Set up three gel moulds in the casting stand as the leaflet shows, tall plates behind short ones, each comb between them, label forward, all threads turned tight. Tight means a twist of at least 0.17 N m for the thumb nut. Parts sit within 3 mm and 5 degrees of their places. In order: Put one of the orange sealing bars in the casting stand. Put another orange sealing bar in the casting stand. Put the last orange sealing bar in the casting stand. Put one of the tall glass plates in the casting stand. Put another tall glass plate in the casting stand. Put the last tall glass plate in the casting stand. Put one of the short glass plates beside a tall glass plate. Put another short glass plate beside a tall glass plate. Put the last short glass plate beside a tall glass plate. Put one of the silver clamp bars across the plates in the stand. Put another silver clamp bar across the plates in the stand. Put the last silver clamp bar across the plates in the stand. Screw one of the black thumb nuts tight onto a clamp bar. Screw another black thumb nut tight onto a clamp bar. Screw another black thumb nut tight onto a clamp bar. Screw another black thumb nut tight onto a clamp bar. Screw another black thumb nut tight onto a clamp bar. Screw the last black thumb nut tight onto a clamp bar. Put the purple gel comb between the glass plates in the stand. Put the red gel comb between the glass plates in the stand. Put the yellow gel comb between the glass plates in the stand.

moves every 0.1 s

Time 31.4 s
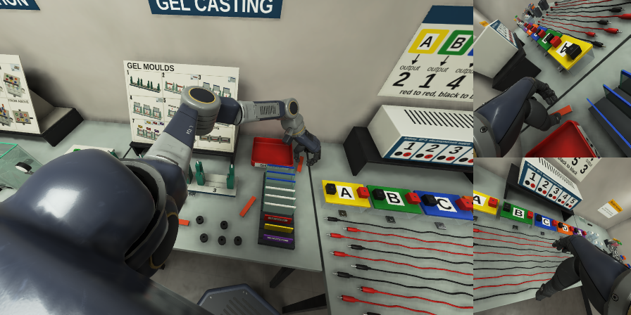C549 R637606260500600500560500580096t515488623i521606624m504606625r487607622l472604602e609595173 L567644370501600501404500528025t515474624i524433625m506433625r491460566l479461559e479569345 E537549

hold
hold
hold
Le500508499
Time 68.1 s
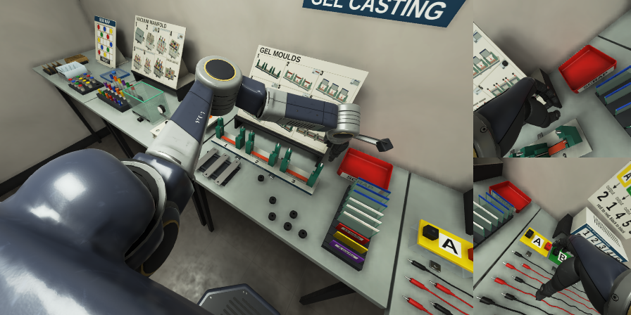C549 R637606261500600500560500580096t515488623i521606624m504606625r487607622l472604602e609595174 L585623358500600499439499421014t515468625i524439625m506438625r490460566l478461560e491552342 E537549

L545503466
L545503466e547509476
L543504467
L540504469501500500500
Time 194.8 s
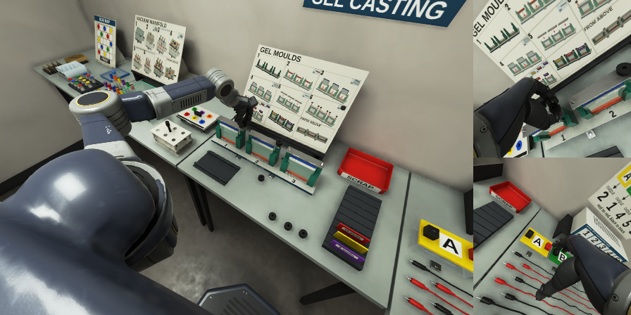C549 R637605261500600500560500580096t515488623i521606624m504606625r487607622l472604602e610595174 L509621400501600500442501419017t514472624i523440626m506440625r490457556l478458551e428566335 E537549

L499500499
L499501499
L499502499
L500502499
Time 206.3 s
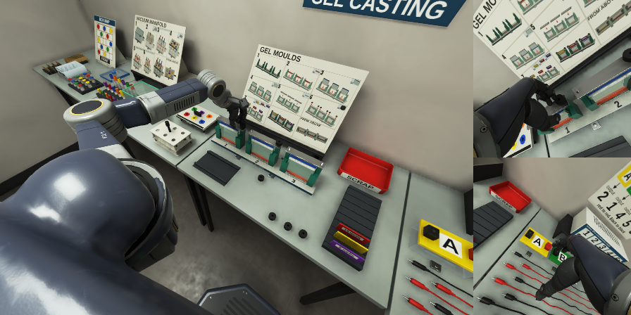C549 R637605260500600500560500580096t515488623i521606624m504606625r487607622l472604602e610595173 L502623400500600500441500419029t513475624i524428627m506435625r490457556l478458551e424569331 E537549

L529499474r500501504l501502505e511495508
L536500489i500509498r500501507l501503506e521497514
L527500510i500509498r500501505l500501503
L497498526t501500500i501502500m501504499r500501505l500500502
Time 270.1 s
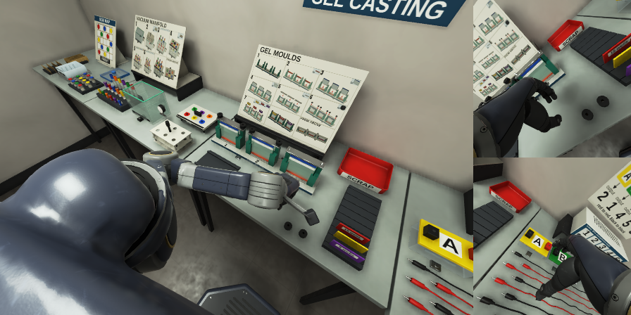C549 R637605261500600500560500580096t515488623i521606624m504606625r487607622l472604602e610595174 L540638319503600503436504423034t515478624i524429625m507428625r490460566l479461560e452607329 E537549

L510510463500495500500
L506506477500497500500
L501503491
L499500499
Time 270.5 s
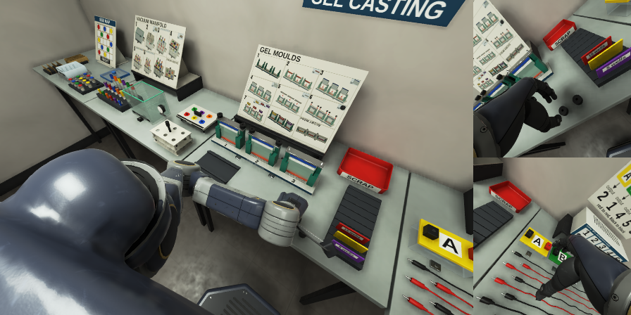C549 R637606261500600500560500580096t515488623i521606624m504606625r487607622l472604602e610595174 L543641308502600503441504420034t515478624i524429625m507428625r490460566l479461560e463612327 E537549

L499499500500500500500
hold
hold
L499510501
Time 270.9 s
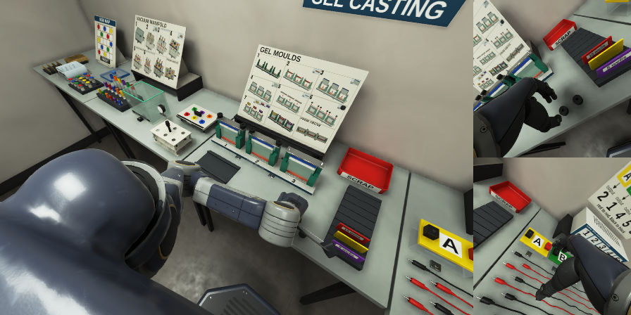C549 R637605261500600500560500580096t515488623i521606624m504606625r487607622l472604602e610595174 L543641308502600503441504420034t515478624i524429625m507428625r490460566l479461560e463612327 E537549

L500519501e492500499
L499522501e492500499
L499521501t500496500i500504500m500505500
L499517500t500495500i500505500
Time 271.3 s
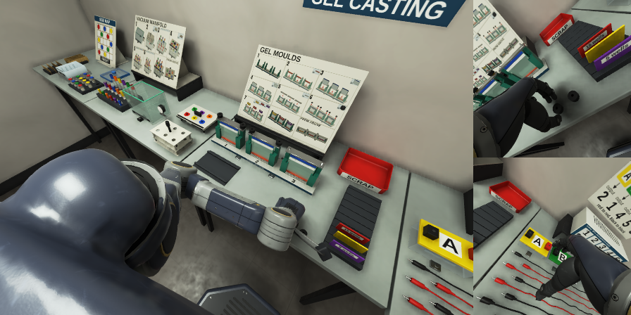C549 R637606261500600500560500580096t515488623i521606624m504606625r487607622l472604602e610595174 L544650309502600503441504420032t515477624i524430625m507430625r490460566l479461560e460613326 E537549

L499511500i500505500m500505500
Lt500496500i500505500m500505500
Lt500496500i500505500m500505500
L499502500t500496500i500505500m500505500
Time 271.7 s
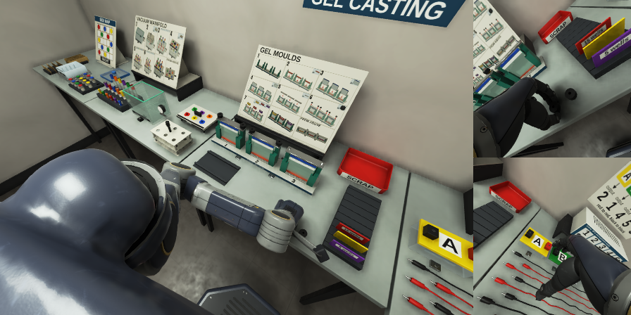C549 R638606261500600500560500580096t515488623i521606624m504606625r487607622l472604602e610595174 L544653309502600503441504420021t515473624i524436626m507436626r490460566l479461560e459613326 E537549

Lt501500500i500506500m500506500
Lt501496499i499502499m500502499
Lt501490497i499503498m499503497r500500498l500500498
Lt502483496i498505498m499505497r500500497
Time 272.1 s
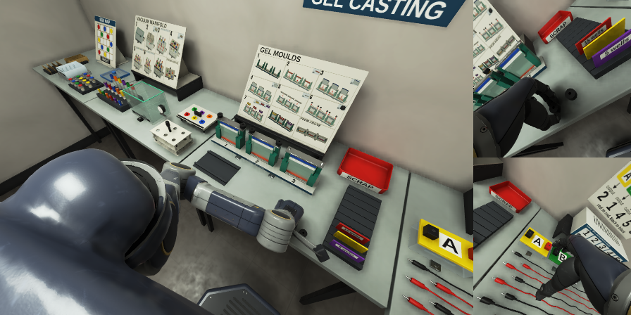C549 R638606261500600500560500580096t515488623i521606624m504606625r487607622l472604602e610595174 L544653309502600503441504420019t515473624i524439625m506439625r490460565l479461559e459614325 E537549

L499501500501500499500t502483495i499507498m500506497r500500497l501500497
Lt502485496m500506498r500500497
Lt502485496i499508498m500507498r500500497l501499498
Lr500500497l501500498
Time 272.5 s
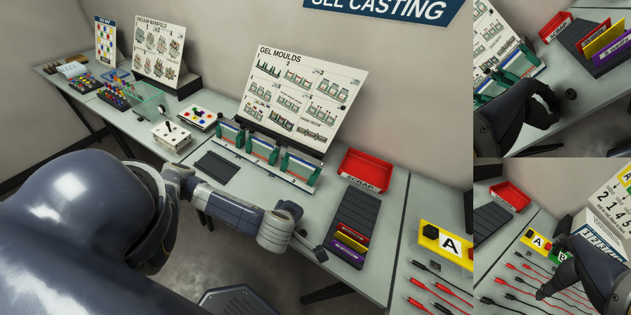C549 R638606261500600500560500580096t515488623i521606624m504606625r487607622l472604602e610595174 L544653309503600503441504420017t515471624i524438625m506438625r490460561l479460556e459613325 E537549

L499494501t501485496i498508497m500507497r500500497l500500498
L500487505
L501482515500500500500r500499497l500500498
L502479527e496487511
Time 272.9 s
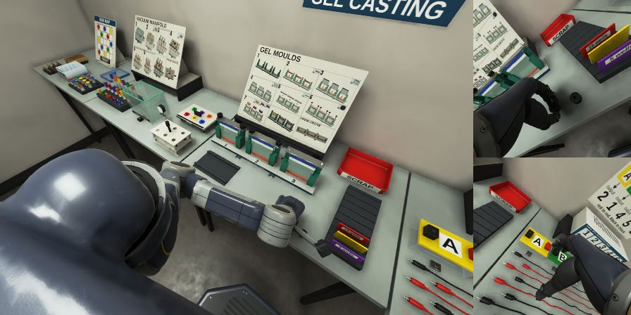C549 R637606261500600500560500580096t515488623i521606624m504606625r487607622l472604602e610595174 L544648312503600503441504420017t514471624i524439625m507439625r491460558l479460553e459612326 E537549

L504474540e493482515
L505470549t502485496i499507498r499499499l500499499e492479515
L505467552499500499500e493478514
L505467552e496477514
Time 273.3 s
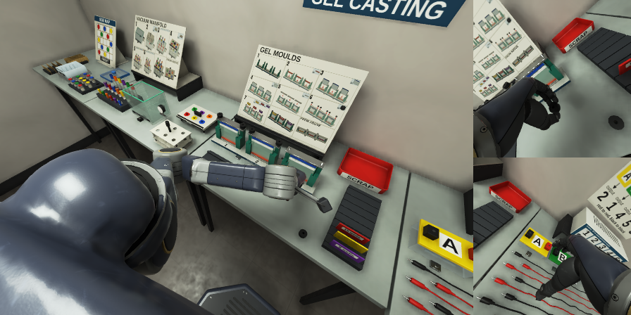C549 R637605261500600500560500580096t515488623i521606624m504606625r487607622l472604602e610595174 L546636332503600503441504420017t514471624i524439625m507439625r490459557l478459552e456603333 E537549

L505467551r500498499l500499499e499477514
L506468551500499499500e502477513
L506471552e502477512
L504476550499500500500
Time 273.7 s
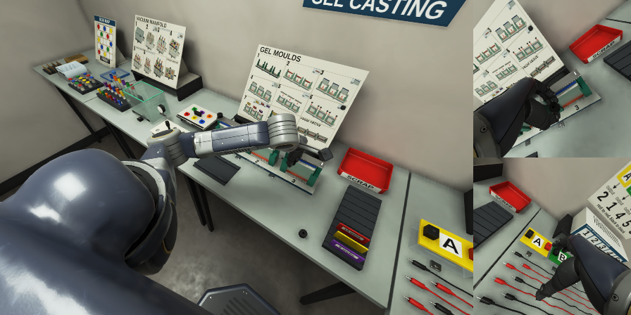C549 R637605261500600500560500580096t515488623i521606624m504606625r487607622l472604602e610594174 L549622355504600502441504419017t514471624i524439625m507439625r490457556l478458551e456593339 E537549

L503486542
L502495531
L500499516501500499500
L499500504
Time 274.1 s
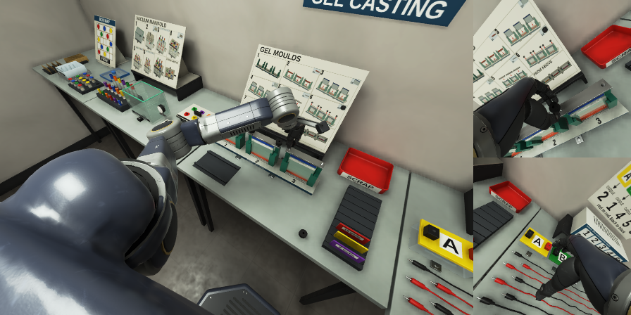C549 R637605261500600500560500580096t515488623i521606624m504606625r487607622l472604602e610595174 L550618369503600501441503419017t514471624i524439625m507439625r490457556l478458551e457589340 E537549

hold
hold
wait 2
L499500499
hold
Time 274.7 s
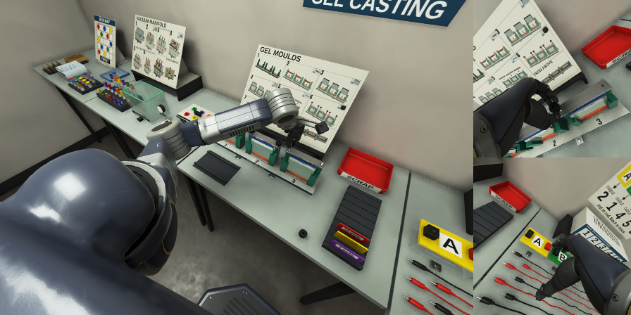C549 R637605261500600500560500580096t515488623i521606624m504606625r487607622l472604602e610595174 L550618369504600501441503419017t514471624i524439625m507439625r490457556l478458551e457590340 E537549

hold
L499500499
L499502499
L498504499
L498505500
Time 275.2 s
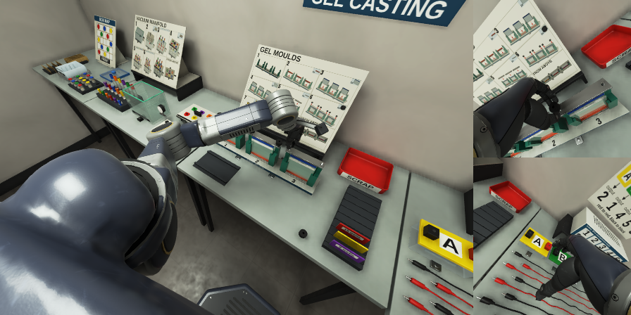C549 R637605261500600500560500580096t515488623i521606624m504606625r487607622l472604602e610594174 L550619369504600502441503419017t514471624i524439625m507439625r490457556l478458551e457590340 E537549

L499506499
L499506499
L499505499
L499505500
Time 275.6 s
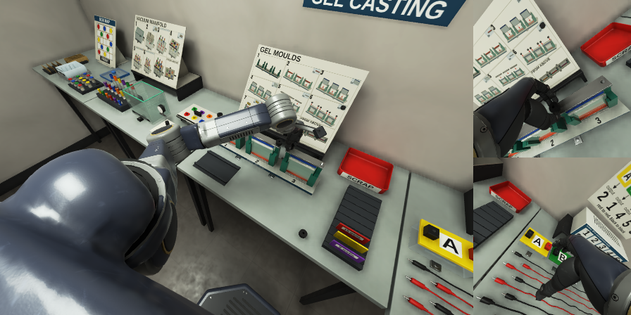C549 R637605261500600500560500580096t515488623i521606624m504606625r487607622l472604602e610594174 L550622369504600501441503419017t514470624i524438625m507438625r490457556l478458551e456592339 E537549

L499505500
L499504499
L499499499
hold
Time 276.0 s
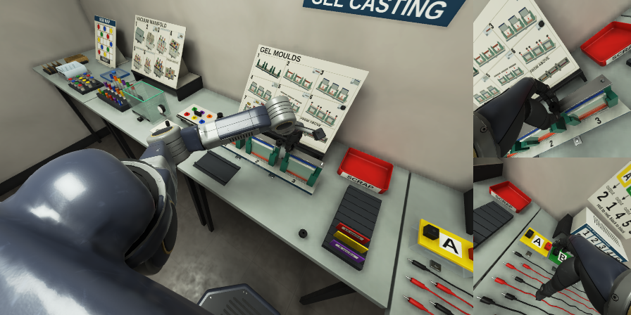C549 R637605261500600500560500580096t515488623i521606624m504606625r487607622l472604602e610595174 L550623369504600502441504419017t514470624i524438625m507438625r490457556l478458551e457592339 E537549

hold
hold
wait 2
L499499499499500502500t502488497i499507498m499506498
L499499500498500504500t501495499i500502499m500502499
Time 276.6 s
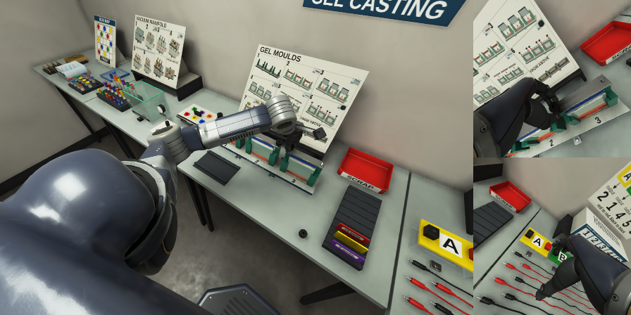C549 R637605261500600500560500580096t515488623i521606624m504606625r487607622l472604602e610595174 L550623369503600501441502419017t514470624i524438625m506438625r490457556l478458551e457592339 E537549

L495499503499500503500t500501500i500499500m500499500
L489498504t500502500i500498500m500498500
L484498500t499503500i499497500m500497500
L484499493t499504500i499499499m500495500
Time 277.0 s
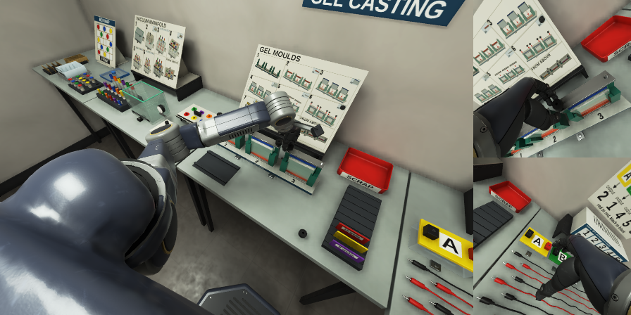C549 R637605261500600500560500580096t515488623i521606624m504606625r487607622l472604602e609595174 L547623370500600500441500419024t515473624i525431626m506436625r490457556l478458551e455591339 E537549

L503500482t500503500i498500499m500495500r500501502l501502502
L524500477r500502506l501502505e524496505
L530500492i498510498m500498500r500501504l500501504
L523500511m501506498r500503504l500501503
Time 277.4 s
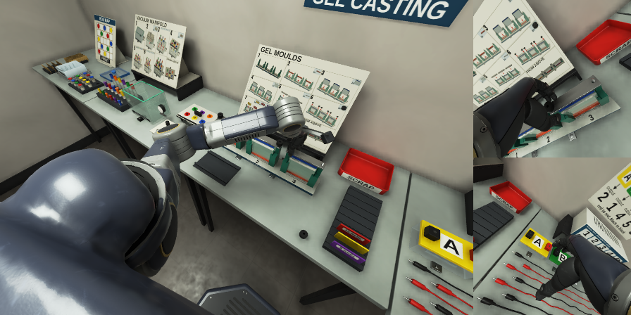C549 R637605260500600500560500580096t515488623i521606624m504606625r487607622l472604602e610595173 L554623365500600500441500419031t515475624i523431625m506428626r490459560l479460555e462591340 E537549

L497499526i500501500m500503499r500502504l500500502
L474499524m500501500
L466500506i501499501l501500502e472505495
L473500487t492494499r500500502e477505495
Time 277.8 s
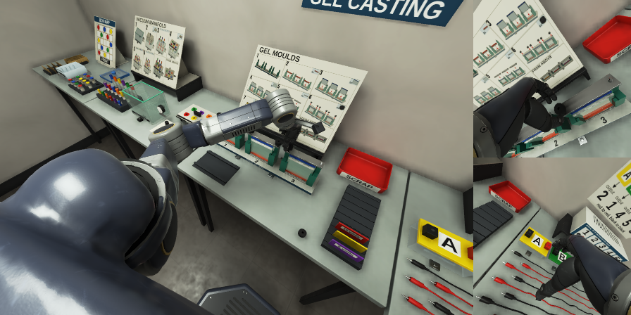C549 R637606261500600500560500580096t515488623i521606624m504606625r487607622l472604602e609595174 L547623373500600500441500419032t517478625i523431625m506431625r490461564l478461557e456591340 E537549

L502500473i500499500r500499501l500500502e502503499
L526500473t500499500r500499501e525498504
L533500489i500508498l500500501
L524500510i500506499
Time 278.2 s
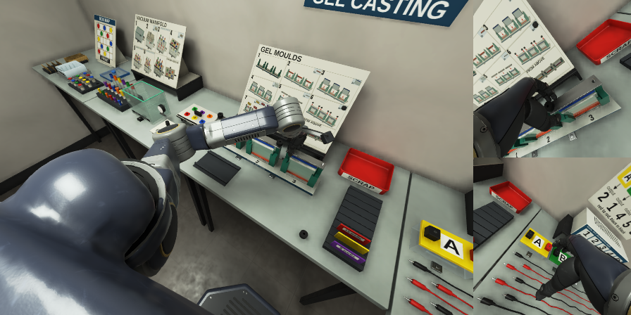C549 R637605260500600500560500580096t515488623i521606624m504606625r487607622l472604602e610595173 L554623365500600500441500419031t515475624i523430625m506428626r490460566l478461559e462591340 E537549

L496498526i500501500
L473499525
L466500506e473504495
L474500487t492494499e478504495
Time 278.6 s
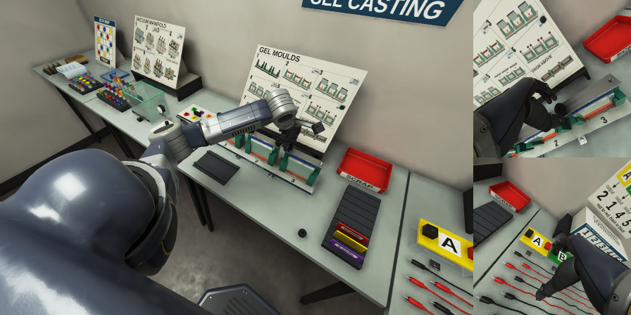C549 R637605261500600500560500580096t515488623i521606624m504606625r487607622l472604602e610595174 L547623373500600500441500419032t517478625i523431625m506431625r490460566l479461559e456591340 E537549

L502501472e502503499
L526500473e525499504
L533500489i501508499e530495506
L524500510i500506499e522493505
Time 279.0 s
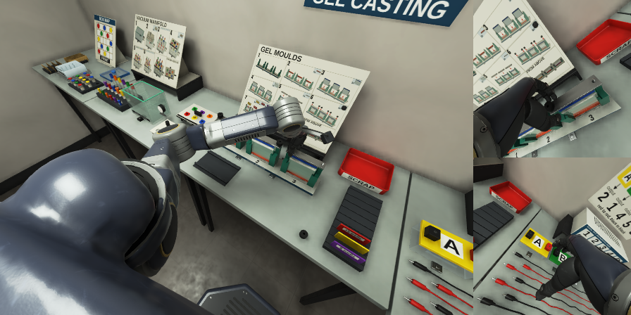C549 R637605260500600499560500580096t515488623i521606624m504606625r487607622l472604602e610594173 L554623365500600500441500419031t515475624i524430625m506428626r490460566l479461559e462591340 E537549

L497499526i500501500e500495502
L473499525
L466499506
L473500487
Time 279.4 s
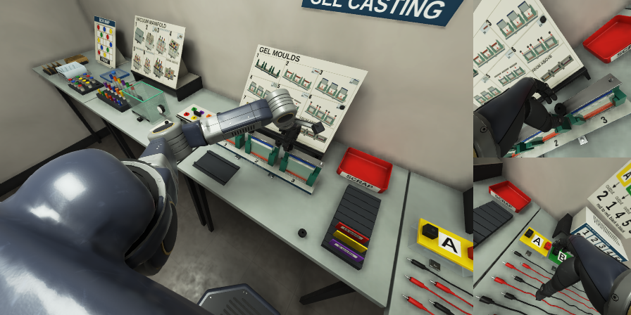C549 R637605261500600500560500580096t515488623i521606624m504606625r487607622l472604602e610595174 L547622373500600500441500419032t517478625i524431625m506431625r490460566l479461559e456591340 E537549

L502501472
L526500473e525497505
L533501490e530492507
L524500510i500506499
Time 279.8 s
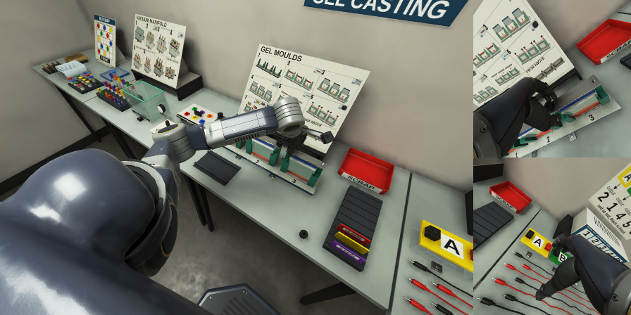C549 R637605260500600500560500580096t515488623i521606624m504606625r487607622l472604602e610594173 L554623365500600500441500419031t515475624i524430626m506428626r490460566l479461559e462591340 E537549

L497498525i500501500
L473499524
L466500506i500499500e473504495
L474500487
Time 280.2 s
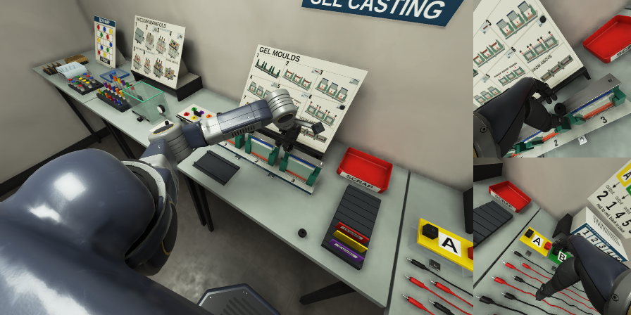C549 R637605261500600500560500580096t515488623i521606624m504606625r487607622l472604602e610595174 L547623373500600500441500419032t517478625i524431625m506431625r490460566l479461559e456591340 E537549

L502501473
L525500471
L524501476i500508499
L512500485i500507499
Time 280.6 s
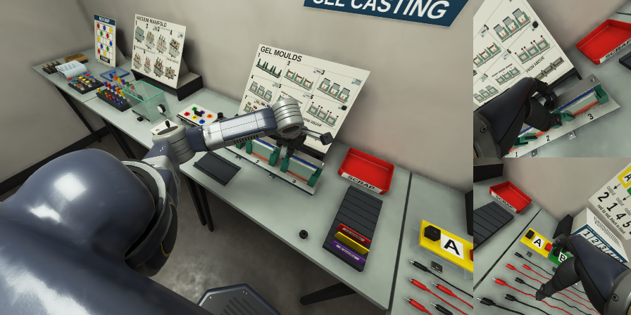C549 R637605260500600499560500580096t515488623i521606624m504606625r487607622l472604602e610594173 L552623363500600500441500419034t515475624i524430625m506424627r490460566l479461559e460593339 E537549

Li500502500m500509498
Li500499500
Li500499500m500504498
Lm500504499
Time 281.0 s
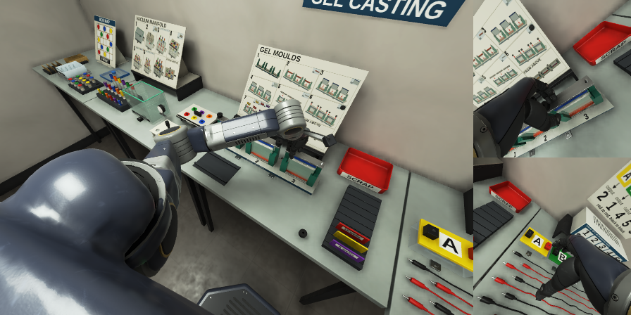C549 R637605261500600500560500580096t515488623i521606624m504606625r487607622l472604602e610595174 L553623362500600500441500419029t515475624i524431625m507430625r490460566l479461559e461593340 E537549

L503500508
L511499520e512491505
L503499527m499500500e505491504
L482500528m500498500e487497500
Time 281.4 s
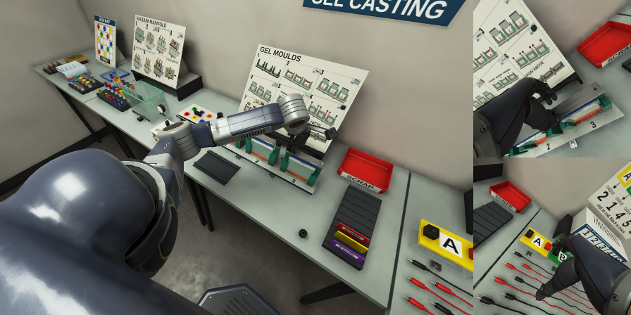C549 R637605261500600500560500580096t515488623i521606624m504606625r487607622l472604602e610594174 L555623370499600500441499419028t515475624i524431625m506434624r490460566l479461559e463590341 E537549

L469500515m500497501
L467500496
L488501477t495495499
L516500471t499499500
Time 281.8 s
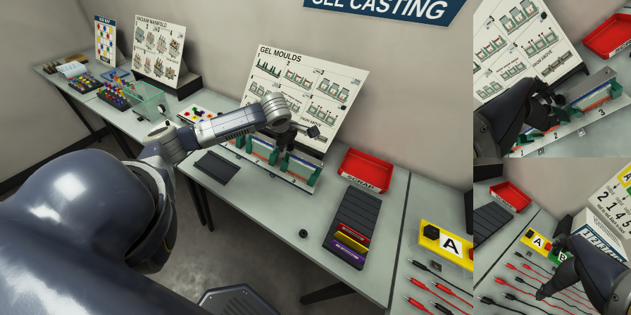C549 R638605261500600500560500580096t515488623i521606624m504606625r487607622l472604602e610594173 L546623369500600500442500419032t515476624i523427626m506431625r490460566l479461559e455593338 E537549

L532500480
L531500501t501500500i500509499e527490507
L511499519
L483499527i500501500
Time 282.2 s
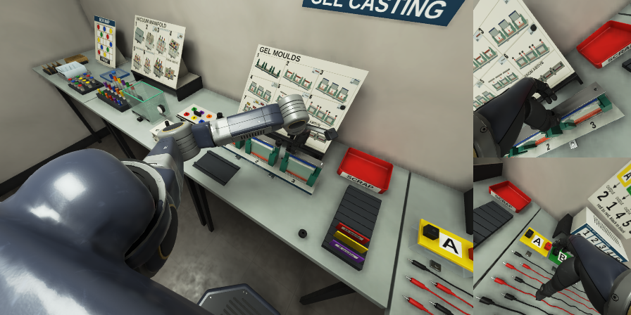C549 R637606261500600500560500580096t515488623i521606624m504606625r487607622l472604602e609594174 L555623370499600500441500419029t515475624i524432625m506431626r490460566l479461559e462590341 E537549

L468500515i500499500
L467500496t493497500
L488500478t494495499e490505496
L516500471t499499500e515499503
